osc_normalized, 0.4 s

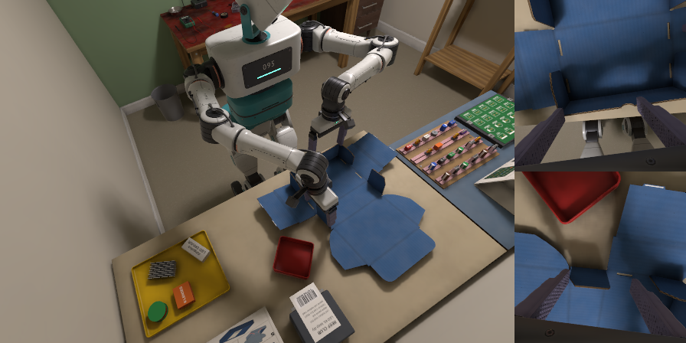R 619 -101 62, 1 17 -98, -100 -5 -2, 101. L 444 56 86, 1 0 -100, 6 -100 0, 120. Base. Camera 906 -395 824, -56 21 -80, 47 87 -10

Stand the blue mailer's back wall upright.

[-0.195, -0.018, 0.172, -0.016, 0.167, 0.022, -0.57, 0.000, 0.000, 0.000, 0.000, 0.000, 0.000, -0.84, 0.000, 0.000, 0.000]
